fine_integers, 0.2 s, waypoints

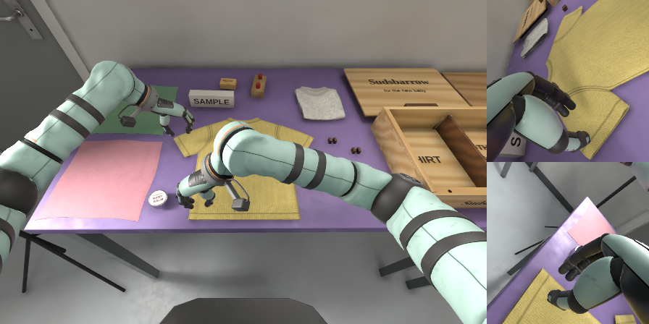R 372 100 58, 0 0 -100, 0 100 0, 23, tips 12 21 104, 17 57 106, 4 57 105. L 598 181 55, -1 0 -100, -35 94 0, 31, tips 13 -17 104, 17 -61 105, 4 -61 106. Base. Head 0 45. Camera 153 1 516, 59 0 -81, 0 -100 0
37199,10042,5787,53,-31380,26,2308,1245,2121,10430,1740,5691,10554,378,5687,10528,59824,18147,5455,5550,-30852,-17,3139,1251,-1722,10421,1717,-6133,10541,360,-6109,10569,0,0,0,-4,7855

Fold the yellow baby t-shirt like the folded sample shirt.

37075,11193,2828,27,-31416,-50,2218,1246,2199,10504,1735,5746,10590,380,5704,10534,60100,17471,2837,5587,-30908,-7,3102,1246,-1724,10398,1690,-6118,10573,366,-6044,10564,29,-18,4,12,7851
